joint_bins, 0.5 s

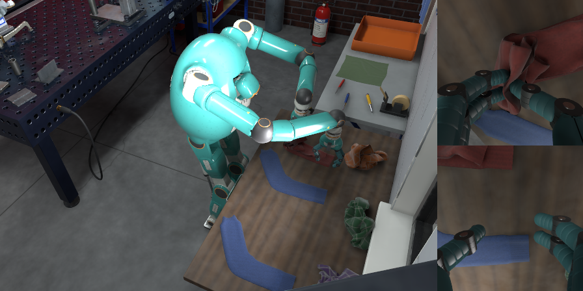R joints 81 36 -68 66 81 -86 47, 563 -135 888, 1 0 -100, 100 -2 1, 56, tips 0 -37 145, 12 35 146, -12 36 146. L joints 75 27 -68 96 -106 93 49, 393 3 857, -4 2 -100, 85 -53 -5, 0, tips 0 8 142, 12 -9 145, -12 -9 145. Torso joints 486. Base. Camera 650 -1306 2078, -33 64 -70, 91 42 -4

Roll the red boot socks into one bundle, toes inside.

128 128 128 128 128 128 128 113 128 128 128 128 128 128 128 128 128 131 113 133 87 135 129 146 0 128 128 128 128 128 128 128 129 128 128 128 128 128
